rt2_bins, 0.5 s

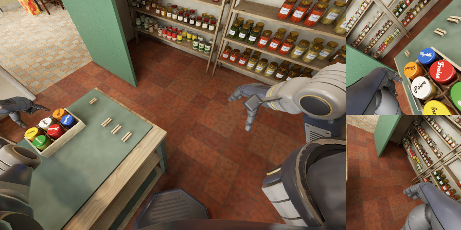R 329 -273 1049, 0 0 -100, 100 0 0, 96, tips 15 -12 123, 21 106 124, 4 106 125, -13 107 122, -28 104 102. L 562 522 888, 8 7 -99, -70 71 -1, 59, tips 15 3 125, 15 -99 126, 6 -44 73, -10 -41 63, -22 -40 57. Base. Camera 103 -12 1428, 55 -10 -83, -18 -98 0

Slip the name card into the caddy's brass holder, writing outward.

0 128 128 128 128 128 128 0 128 128 128 128 128 128 128 128 128 128 128 128 128 128 128 122 121 185 128 128 128 99 128 128 128 128 128 128 128 128 129 128 128 130 128 128 129 128 128 128
